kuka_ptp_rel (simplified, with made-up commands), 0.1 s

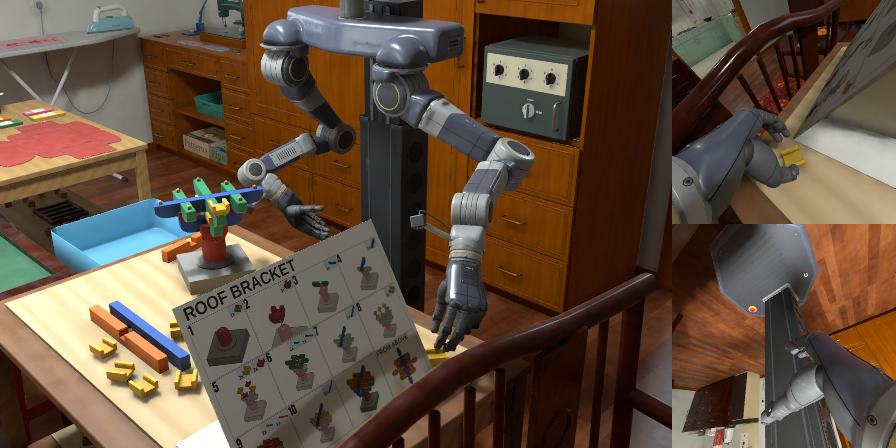R joints -3 -34 9 112 39 -114 77, 85 -81 763, -42 90 -13, -31 -27 -91, 96, tips 15 -12 123, 21 106 124, 4 106 125, -13 107 122, -28 104 102. L joints 98 65 -82 73 60 -48 36, 437 637 869, 29 -19 -94, -59 -81 -2, 45, tips 15 -17 124, 24 -77 126, 6 -77 125, -10 -41 66, -22 -39 60. Torso joints 560. Base. Camera 1363 1392 1606, -62 -68 -40, -73 68 -3

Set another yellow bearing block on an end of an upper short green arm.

L: PTP_REL {A1 -0.13, A2 -0.83, A3 -0.26, A4 -0.63, A5 -0.47, A6 0.79, A7 -0.34}
L: GRIP(45.0)
